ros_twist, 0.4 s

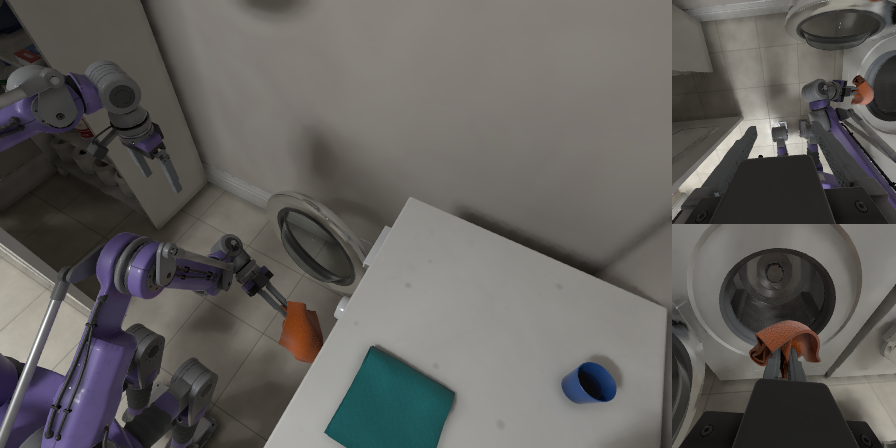R 414 -262 521, -13 -87 -48, -99 14 1, 9. L 428 52 878, 0 0 -100, 0 -100 0, 80. Camera 123 -547 1527, 51 26 -82, 49 -87 3

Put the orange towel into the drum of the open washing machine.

right_twist: {linear: {x: -0.001, y: 0.000, z: -0.078}, angular: {x: 0.00, y: 0.00, z: 0.00}}
right_gripper: {position: 0.006}
left_twist: {linear: {x: -0.002, y: 0.000, z: -0.080}, angular: {x: 0.00, y: 0.00, z: 0.00}}
left_gripper: {position: 0.080}
